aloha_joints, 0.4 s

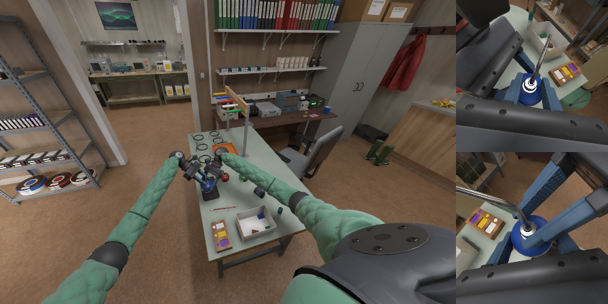R joints 33 33 -34 85 -88 98 -88, 743 -200 152, -37 65 -67, 87 50 0, 69. L joints 45 2 -46 67 88 -100 -87, 744 -197 191, -60 -56 -57, -67 74 -1, 33. Torso joints 884. Camera 145 -43 857, 72 -35 -60, -44 -90 0
[0.786, 0.035, -0.805, 1.171, 1.536, -1.746, -1.514, 0.30, 0.572, 0.578, -0.594, 1.489, -1.538, 1.713, -1.528, 0.62, 0.884]

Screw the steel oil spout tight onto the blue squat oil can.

[0.714, 0.075, -0.760, 1.296, 1.479, -1.599, -1.340, 0.30, 0.499, 0.605, -0.538, 1.576, -1.573, 1.559, -1.358, 0.54, 0.884]
